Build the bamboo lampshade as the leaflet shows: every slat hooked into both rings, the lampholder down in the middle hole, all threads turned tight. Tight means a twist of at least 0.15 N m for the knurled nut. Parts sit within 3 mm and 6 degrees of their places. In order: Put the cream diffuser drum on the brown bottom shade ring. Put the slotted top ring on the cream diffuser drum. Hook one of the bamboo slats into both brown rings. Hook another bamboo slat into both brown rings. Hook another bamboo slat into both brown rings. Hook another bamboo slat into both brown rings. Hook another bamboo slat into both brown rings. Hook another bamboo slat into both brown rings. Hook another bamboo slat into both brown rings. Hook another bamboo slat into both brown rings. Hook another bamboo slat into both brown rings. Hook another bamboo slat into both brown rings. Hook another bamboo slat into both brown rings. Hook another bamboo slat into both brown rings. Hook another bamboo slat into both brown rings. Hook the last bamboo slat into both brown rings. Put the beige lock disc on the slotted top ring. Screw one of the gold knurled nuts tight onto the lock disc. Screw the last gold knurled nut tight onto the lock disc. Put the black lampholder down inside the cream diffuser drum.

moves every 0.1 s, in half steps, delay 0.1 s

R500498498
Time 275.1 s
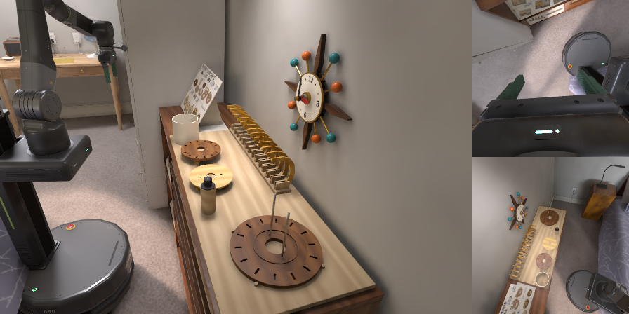C530 R348606624500600500508500400110e322499549

B501498501
B505493503
B511486505
B517478507
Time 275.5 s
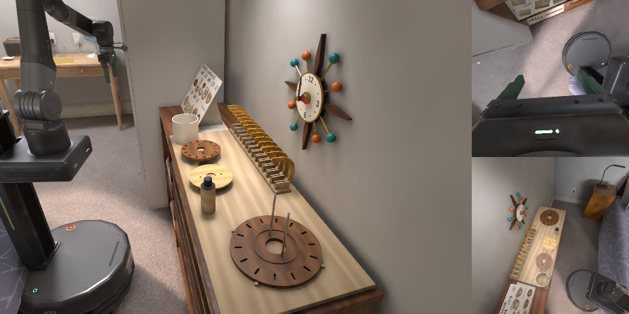C530 R348606623500600500509500400110e323499548

R504500496 B522471510
B527466513
B531461515
B535456516
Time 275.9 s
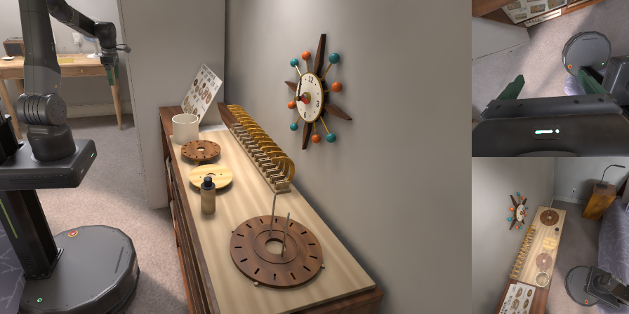C530 R356606612500600500512500401110e332499537

B538452517
B540449518
B542446520
B543445520
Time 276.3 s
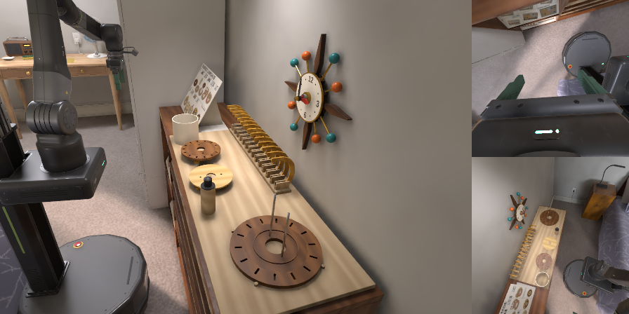C530 R369606595500600500517500402110e349499520

B544445520
B543446520
B542448520
B539450518
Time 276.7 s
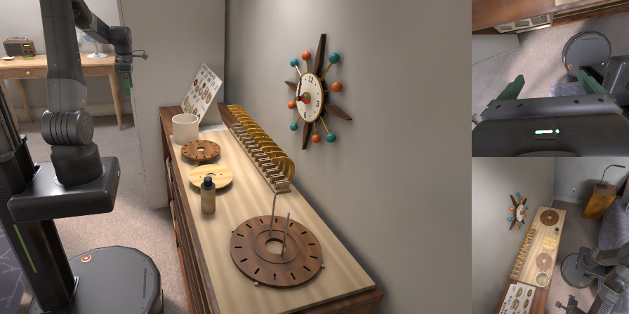C530 R386606577500600500523500403110e369499501

B537453517
B533457516
B529463514
B525469511
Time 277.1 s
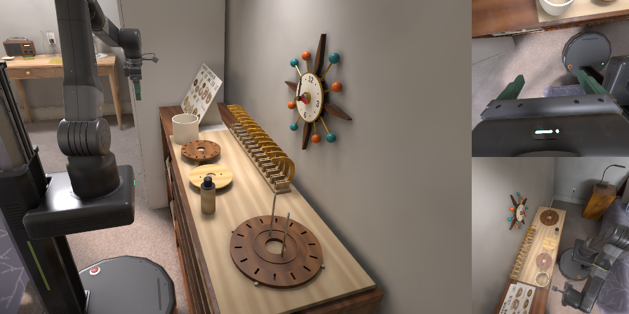C530 R400606563500600500528500404110e388499486

B520475509
B514481507
B509488504
hold
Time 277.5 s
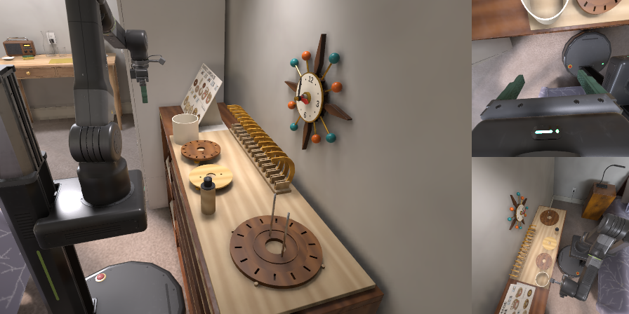C530 R407606556500600500531500405110e399499477

hold
hold
hold
hold
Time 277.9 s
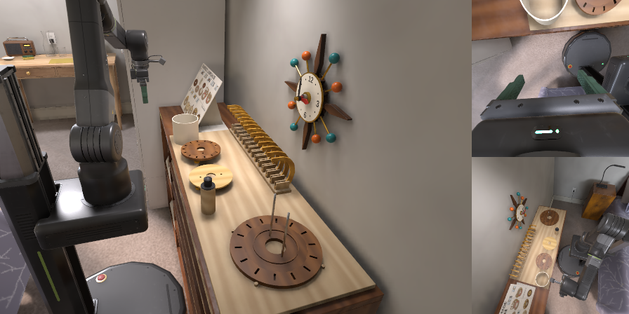C530 R407606556500600500531500405110e400499477

R503482496
R502468498500500500460
R511470498500502500460
R525482497500506500460
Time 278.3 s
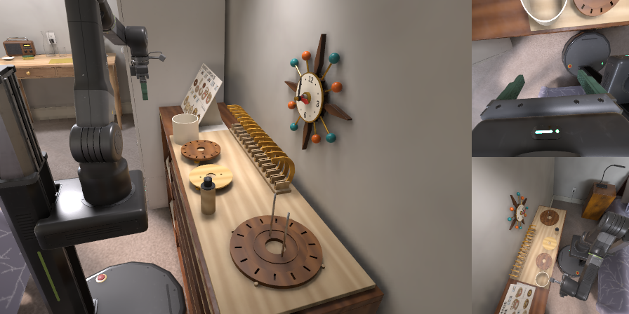C530 R408601555500600500530500405110e400499474

R553496499500512500500
R580510498500516500500
R601528496500520500500
R609540494500524500500
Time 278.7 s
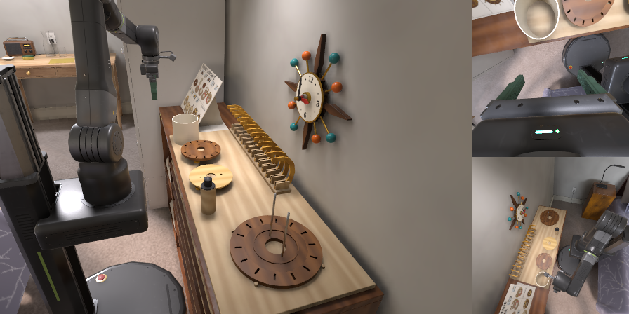C530 R421602555500600500521500402110e403499475

R604552492500522500500
R589556492500520498460
R569554490500516498460
R549548491500510498460
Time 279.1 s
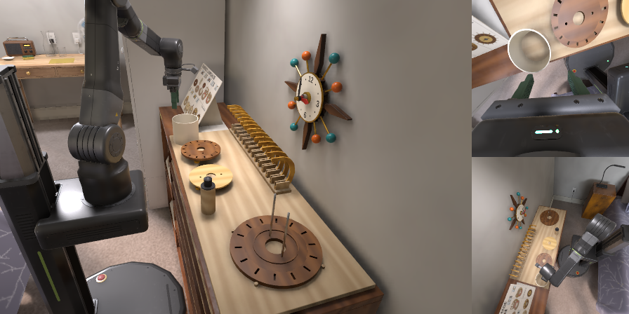C530 R442614554499600499505500400070e411502483

R528548493500506498460
R513548495500502498475
R505540497
R500526498
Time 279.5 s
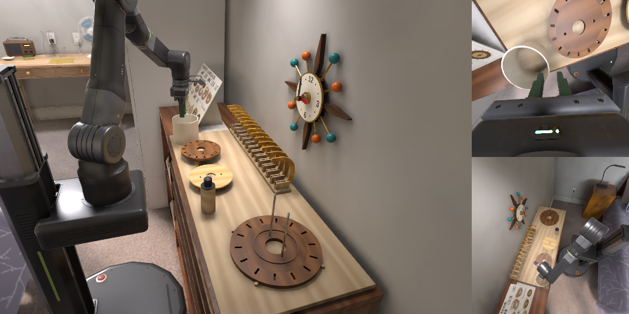C530 R447624553500600500502500400026e415505490

R498514498
hold
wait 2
R500498498
hold
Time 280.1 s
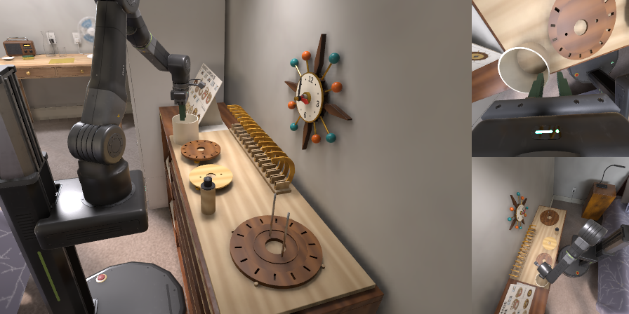C530 R447627553500600500502500400026e415506492

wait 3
R499498496
hold
hold
R500498498
hold
R500500498
R500514500
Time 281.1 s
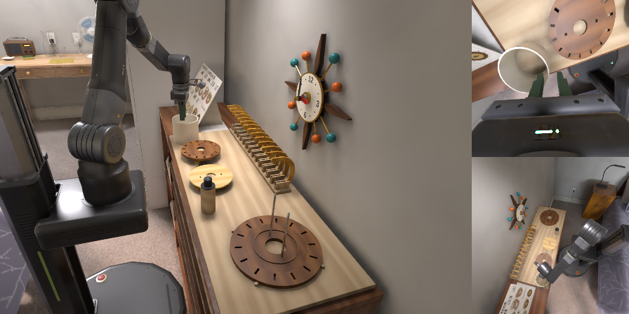C530 R447627553500600500502500400026e415506492

R500530500
R500544502502500500500
R500548502
R500540500
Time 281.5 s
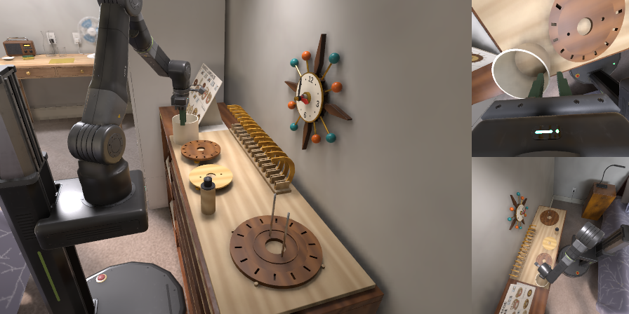C530 R447634554500600500502500400026e416508496

R498526500
R498512498
hold
R500498498
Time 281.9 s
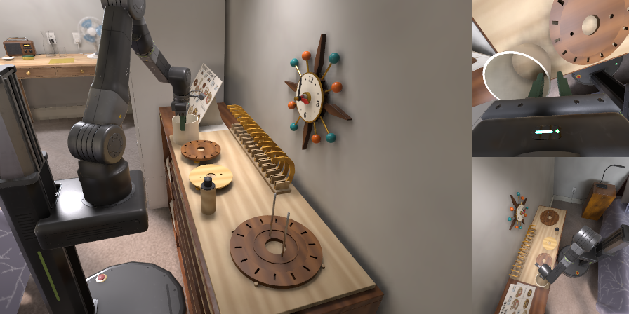C530 R447639554500600500502500400026e417511500

R500498500500500500474
hold
hold
hold
hold
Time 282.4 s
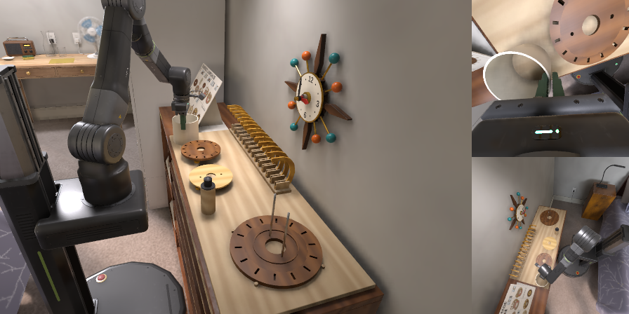C530 R447639554500600500502500400003e417511500

hold
hold
hold
R501480496
R501460496
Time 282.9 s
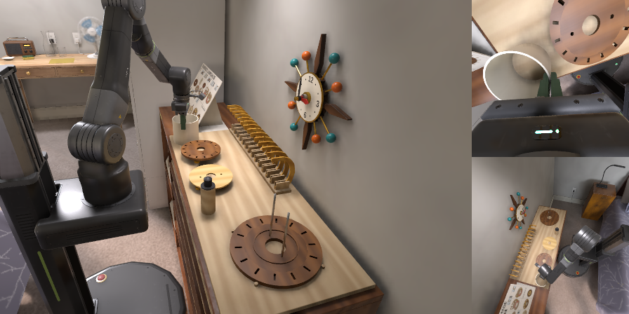C530 R447639554500600500502500400003e417511500

R504444489502502500500
R509440475
R523448447500504500500
R536460422500506500500
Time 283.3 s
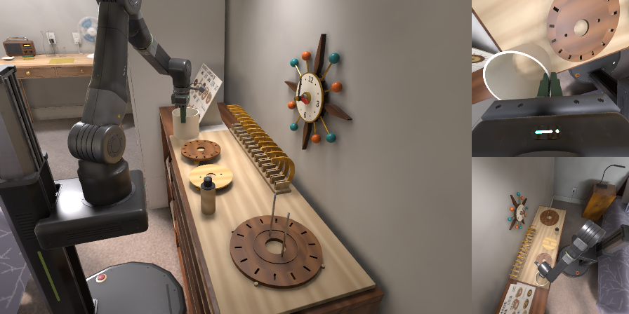C530 R448629551500600501501501400003e416506492

R544466403500508500500
R548466395500508500500
R550466392500508498500
R550466392500508498500
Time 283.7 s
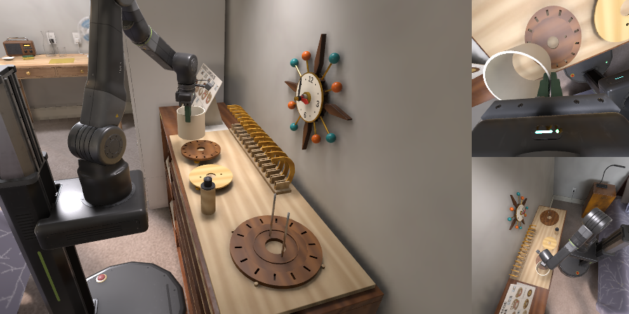C530 R457621532499600501495501400003e417500476

R550466392500508500500
R550466392498508500500
R550468392498508500500
R550468392500508500500
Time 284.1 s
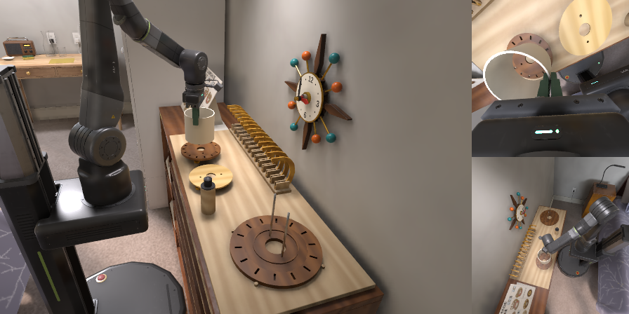C530 R468614509499600501489501401003e416496461

R553468390500508498500
R553470390498508498500
R552470392498508500500
R554472393498508500500
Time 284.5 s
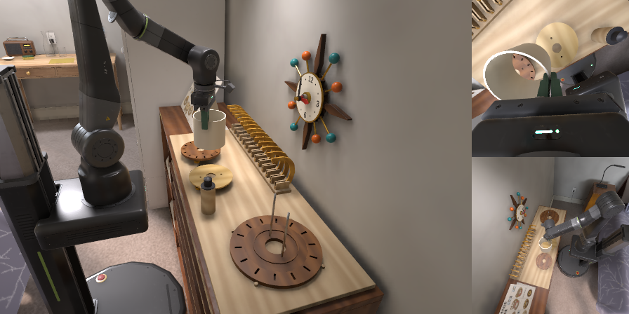C530 R479607485500600501483501401003e413495451

R555472391498508500500
R555472391498508498500
R555474391498510498500
R554476393500510500500
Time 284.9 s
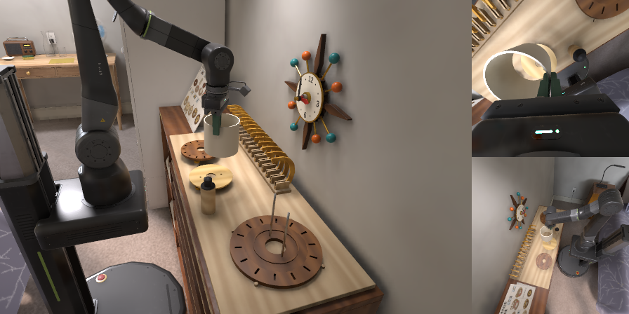C530 R492601459500600501476501403003e415495447

R556476393500508500500
R557476391498508500500
R557476391498508500500
R557478391498508500500
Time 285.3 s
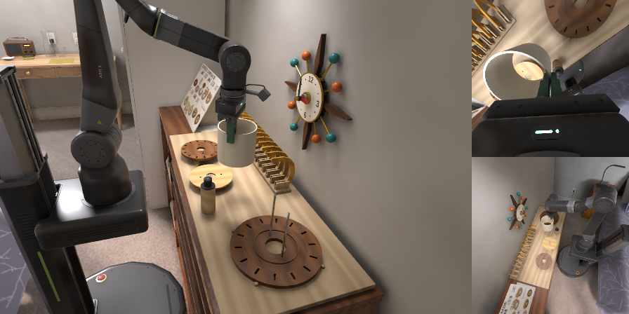C530 R503596439499600501471501404003e421495445

R557480391498508500500
R557480391498508498500
R557482391500508498500
R556482393500508500500
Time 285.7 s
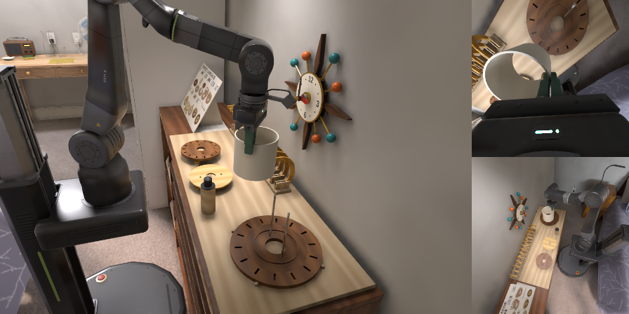C530 R515592415500600501465501406003e433498440

R553484400498508500500
R544488413498508500500
R533500435
R523514458500504498500
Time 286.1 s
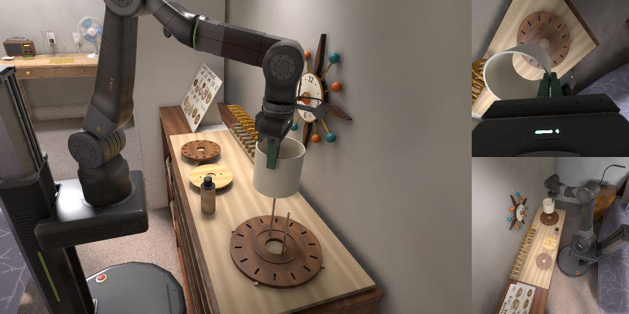C530 R527589392499600501459501409003e449505430

R510520480
R501520494
R498512500
hold
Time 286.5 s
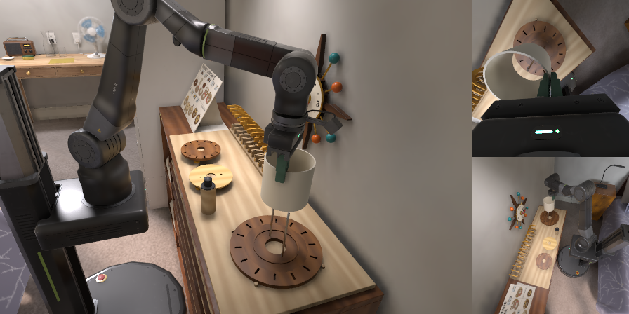C530 R530593387500600501458501409003e452506428

hold
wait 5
R497496504
R495496505
R495496505
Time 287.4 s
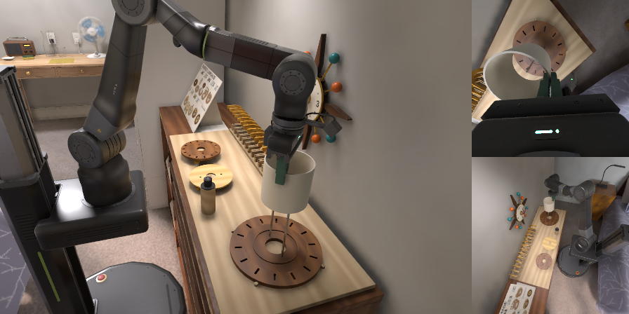C530 R530594387500600501458501409003e452507428

hold
hold
R494516501
R490538498
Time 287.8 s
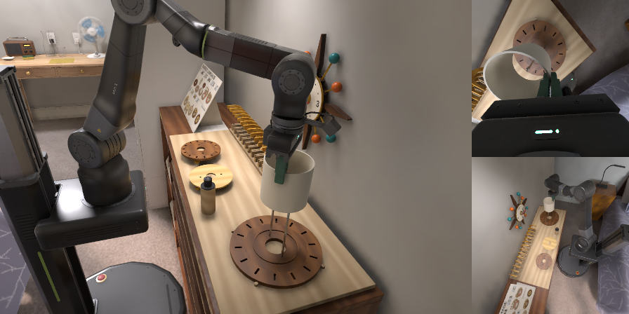C530 R530594388500600501458501409003e452506428

R492566498
R496588501
R498600502
R498598502
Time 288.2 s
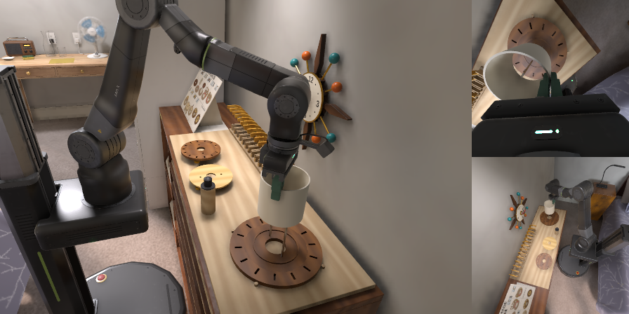C530 R529608387500600501458501409003e455509427

R498590502
R498580502
R495556503
R495534503
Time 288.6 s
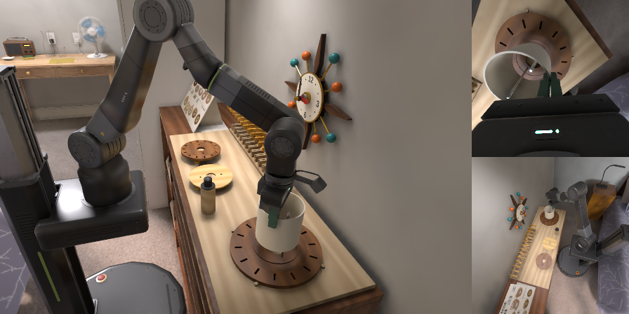C530 R529628387500600501458501409003e464515424

R498512502
hold
hold
hold
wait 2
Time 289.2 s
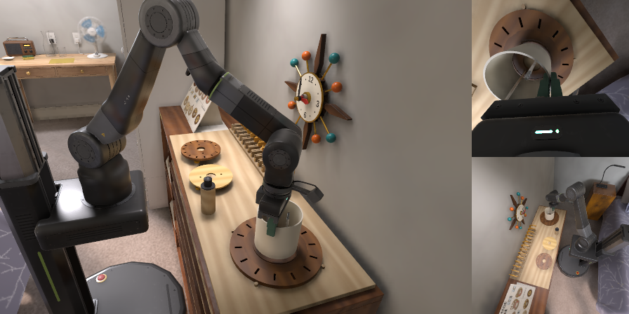C530 R529633387500600501458501409003e466516424

hold
R498500500
R500502500
R500504498
R498504500
R498504502
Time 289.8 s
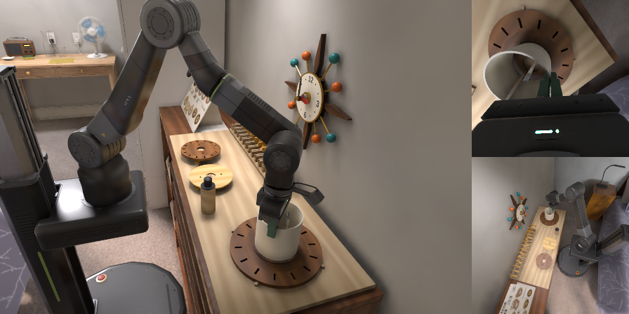C530 R529634387500600501458501409003e467517423

R498504502
R498506502
R498504502
R498504502
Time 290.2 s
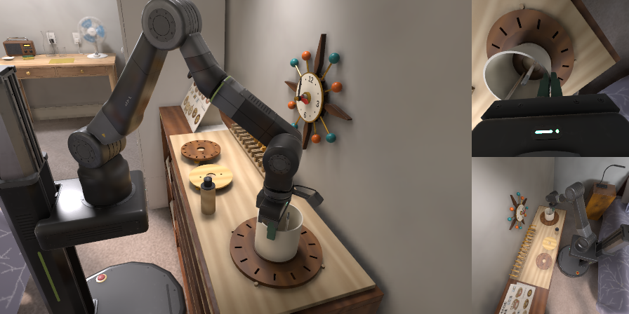C530 R529636387500600501458501409003e468518423

R498504502
hold
R498498502
hold
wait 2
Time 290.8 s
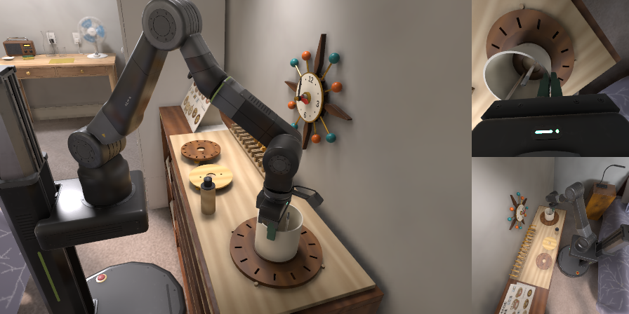C530 R529636387500600501458501409003e468518423

hold
hold
R498498502498500500513
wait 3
R498496502
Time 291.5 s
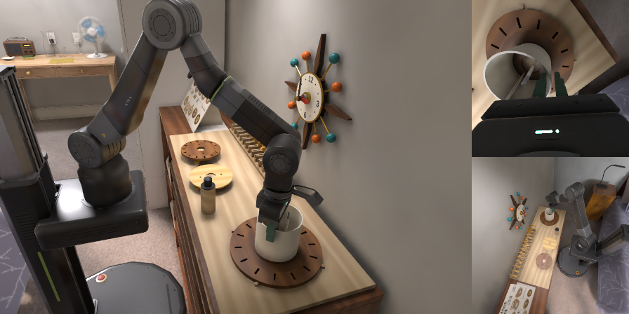C530 R529636387500600500458500409016e468518423

R498480502
R495456503
R494428507
R491412516500498500540
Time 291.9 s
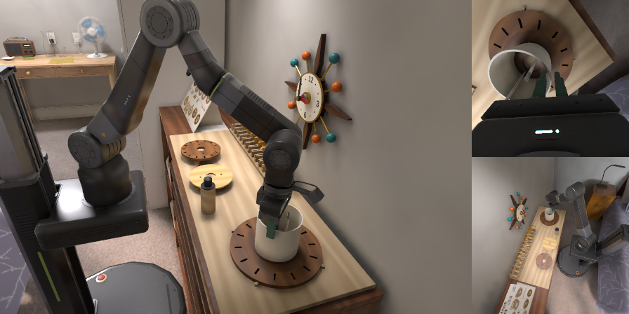C530 R529630387500600500458500409016e463514425

R478424538500498500540
R465450562500498500540
R454478587500498500540
R444498603500498502540
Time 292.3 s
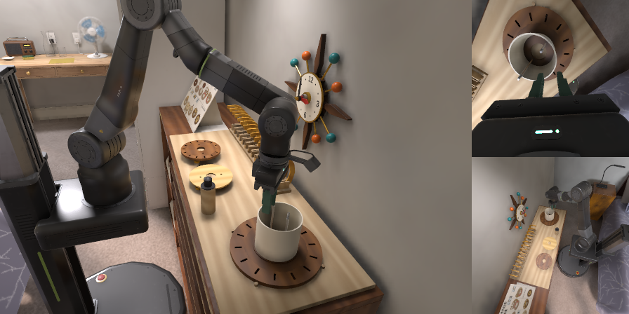C530 R525617395500600500459500409037e455508430

R441508612502498502530
R441510612502498500500
R441510612
R441512612500498500500
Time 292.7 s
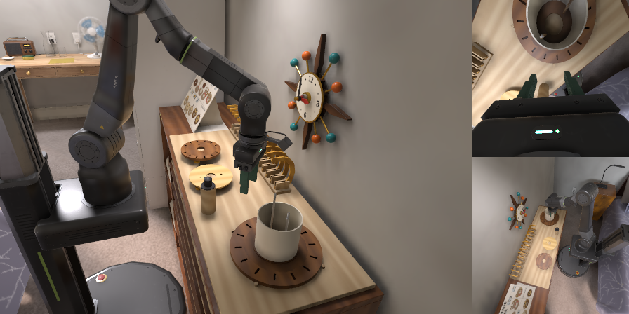C530 R511618421500600500460500408059e440501442

R443514613
R444516613502498500500
R444518613502496500500
R445520611
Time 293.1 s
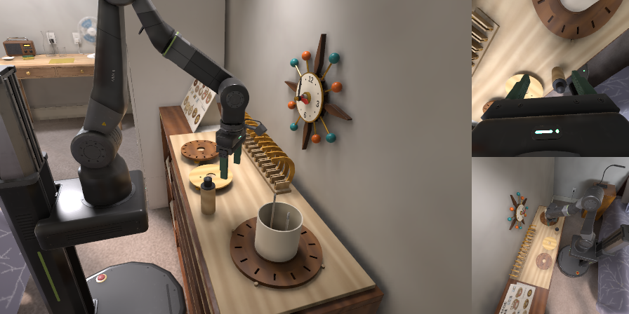C530 R499621446500600500462500408086e432498450

R445522611
R446522614502498500500
R446522614
R447524612502498500500
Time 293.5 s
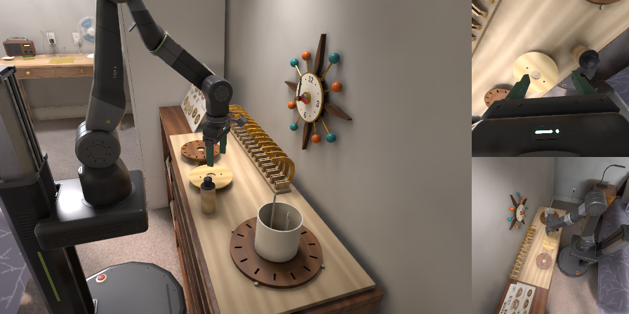C530 R488626467500600499463499407086e428498456

R449526612502496500500
R449528612
R450530614502498500500
R451532612502498500500
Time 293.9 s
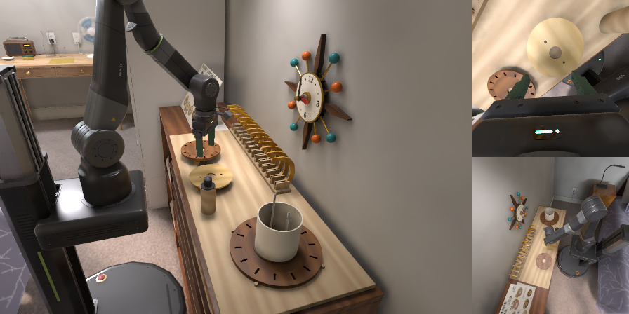C530 R476632494500600499465499406086e427500469

R454532605502498500500
R461530594502498500500
R471534574
R480540549
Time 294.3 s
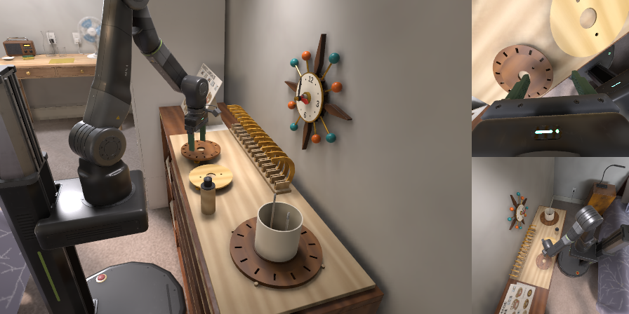C530 R466639515500600499467499406086e427504483

R491538525
R498528508
R500514500
hold
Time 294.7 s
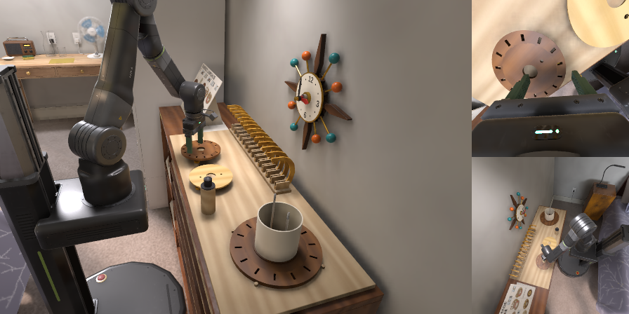C530 R464646520500600500467500406086e429508490

hold
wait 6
R501500496
R503500495
hold
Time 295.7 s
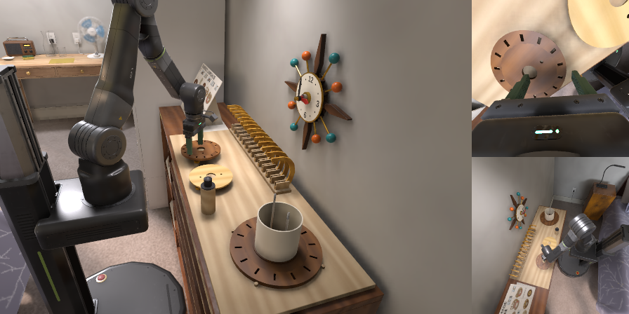C530 R464646520500600500467500406086e429508490

hold
hold
R498508498
R498518498
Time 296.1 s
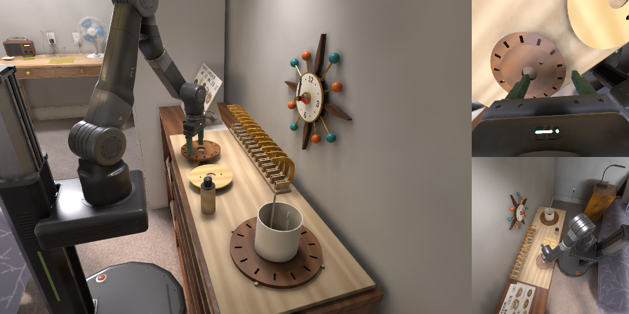C530 R465647520500600500467500406086e429508489

R501528496
R501530496
R501524496
R499516496
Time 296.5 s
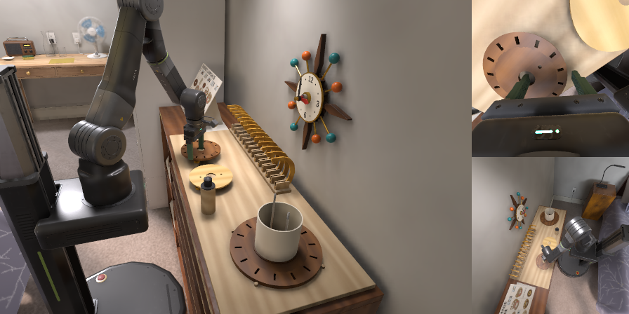C530 R465653519500600500467500406086e432511495

R498508498
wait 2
R500498498500500500460
R500498498500500500460
R500500498500500500460
